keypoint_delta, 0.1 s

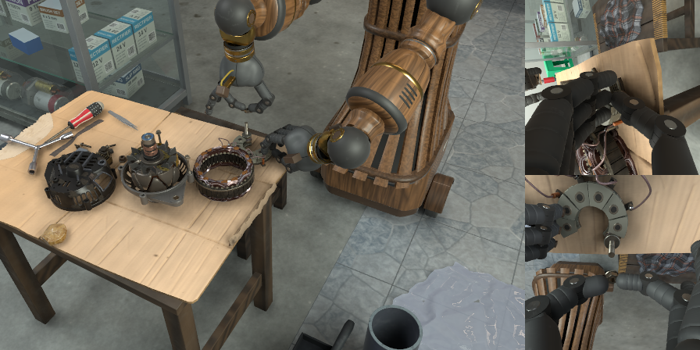R -47 658 923, 6 99 9, -93 2 36, 6, tips 0 -13 128, 23 83 143, 0 11 131, -23 82 143. L 15 716 856, -55 54 64, 34 84 -42, 0, tips 0 7 144, 23 -5 146, 0 -7 147, -23 -7 147. Camera 1242, -1 68 74, 100 2 0

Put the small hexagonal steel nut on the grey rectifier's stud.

R503508489490500517502498513t500501500i500502499m500496498r500504499 L500501501500501500500501500t500499500i500500500m500504499r500502499
